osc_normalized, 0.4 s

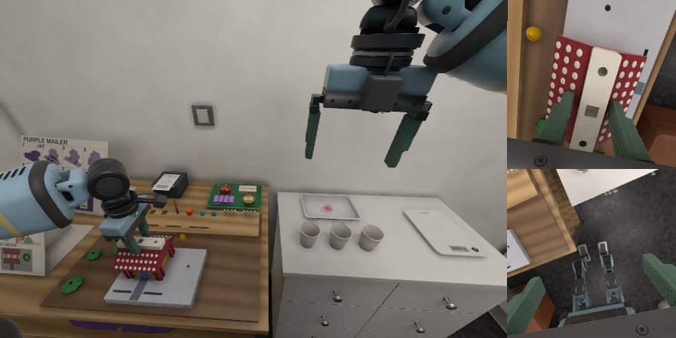R 426 -73 441, 0 0 -100, 0 -100 0, 110. L 389 383 141, 0 0 -100, -99 -15 0, 40. Base. Camera 140 19 580, 82 18 -54, 21 -98 0

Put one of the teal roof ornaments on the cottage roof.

[0.000, 0.000, 0.000, 0.000, 0.000, 0.000, -1.00, 0.062, -0.019, 0.122, 0.000, 0.000, 0.000, 0.28, 0.000, 0.000, 0.000]
